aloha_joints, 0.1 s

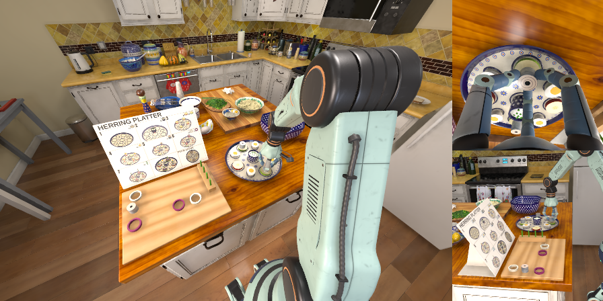R joints 30 19 111 6 44 -108, 374 -225 52, -1 0 -100, 28 96 0, 29, tips 0 -23 146, 20 11 146, -19 11 146. Torso joints 276. Base. Camera 45 172 616, 64 -33 -70, -47 -89 0
[0.532, 0.326, 1.942, 0.100, 0.765, -1.889, 0.20, 0.000, -0.023, 0.146, 0.020, 0.011, 0.146, -0.019, 0.011, 0.146, 0.276, 0.000, 0.000, 0.000]

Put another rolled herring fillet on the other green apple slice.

[0.531, 0.336, 1.946, 0.102, 0.749, -1.890, 0.10, 0.000, -0.019, 0.145, 0.015, 0.008, 0.144, -0.014, 0.009, 0.144, 0.276, 0.000, 0.000, 0.000]
